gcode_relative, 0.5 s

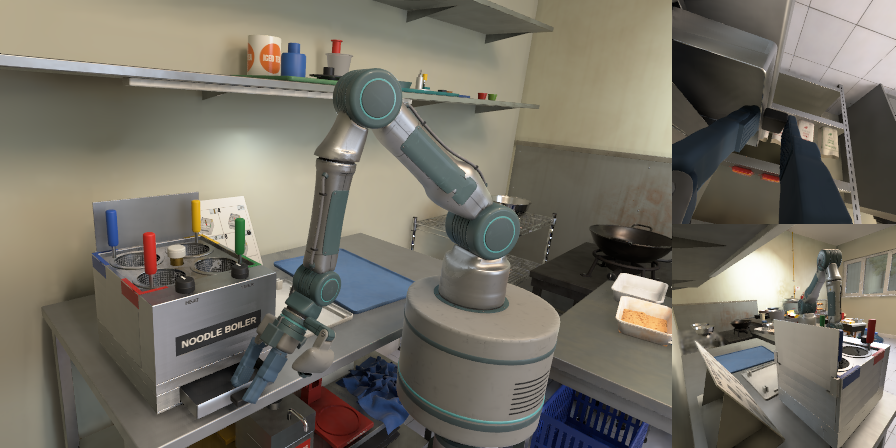R 71 537 44, -12 61 -78, -97 -22 -2, 30. Base. Camera -630 805 602, 82 -51 -27, -51 -86 6

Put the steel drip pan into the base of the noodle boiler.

G91 G1 X19.4 Y4.6 Z-1.0 A0.0 B0.0 C0.0 S0.5
